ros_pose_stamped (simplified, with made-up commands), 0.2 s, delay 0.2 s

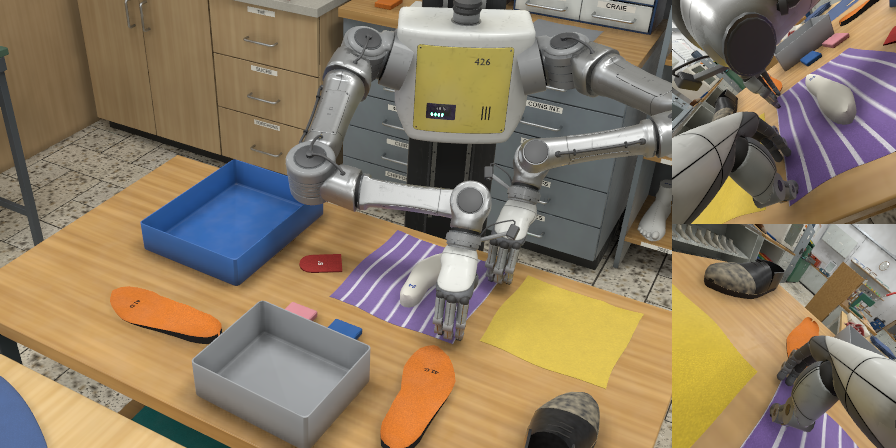R 698 -7 18, 1 0 -100, 97 -24 1, 35, tips 14 26 134, 25 77 135, 7 77 135, -11 77 132. L 514 83 17, 4 -1 -100, -94 33 -4, 36, tips 14 -25 134, 25 -76 135, 6 -77 135, -11 -78 131. Base. Camera 1933 -122 1051, -83 -8 -55, -9 100 0
right_pose: {position: {x: 0.6976, y: -0.0067, z: 0.0177}, orientation: {x: 0.787, y: 0.617, z: 0.004, w: 0.006}}
right_gripper: {position: 0.0351}
right_thumb: {thumb_x: 0.0145, thumb_y: 0.0255, thumb_z: 0.1336}
right_index: {index_x: 0.0246, index_y: 0.0766, index_z: 0.1352}
right_middle: {middle_x: 0.0065, middle_y: 0.0771, middle_z: 0.1351}
right_ring: {ring_x: -0.0112, ring_y: 0.0769, ring_z: 0.1318}
left_pose: {position: {x: 0.5144, y: 0.0830, z: 0.0174}, orientation: {x: -0.579, y: 0.815, z: -0.015, w: 0.013}}
left_gripper: {position: 0.0359}
left_thumb: {thumb_x: 0.0143, thumb_y: -0.0246, thumb_z: 0.1338}
left_index: {index_x: 0.0248, index_y: -0.0764, index_z: 0.1353}
left_middle: {middle_x: 0.0063, middle_y: -0.0770, middle_z: 0.1351}
left_ring: {ring_x: -0.0112, ring_y: -0.0775, ring_z: 0.1313}
base: {forward: 0.0000, left: 0.0000, turn_left: 0.000}

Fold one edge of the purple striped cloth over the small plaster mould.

right_pose: {position: {x: 0.6974, y: -0.0070, z: 0.0134}, orientation: {x: 0.787, y: 0.617, z: 0.004, w: 0.006}}
right_gripper: {position: 0.0354}
right_thumb: {thumb_x: 0.0145, thumb_y: 0.0247, thumb_z: 0.1346}
right_index: {index_x: 0.0246, index_y: 0.0769, index_z: 0.1351}
right_middle: {middle_x: 0.0066, middle_y: 0.0772, middle_z: 0.1351}
right_ring: {ring_x: -0.0112, ring_y: 0.0768, ring_z: 0.1318}
left_pose: {position: {x: 0.5141, y: 0.0827, z: 0.0128}, orientation: {x: -0.579, y: 0.815, z: -0.015, w: 0.013}}
left_gripper: {position: 0.0361}
left_thumb: {thumb_x: 0.0141, thumb_y: -0.0244, thumb_z: 0.1338}
left_index: {index_x: 0.0247, index_y: -0.0764, index_z: 0.1350}
left_middle: {middle_x: 0.0063, middle_y: -0.0766, middle_z: 0.1352}
left_ring: {ring_x: -0.0112, ring_y: -0.0775, ring_z: 0.1314}
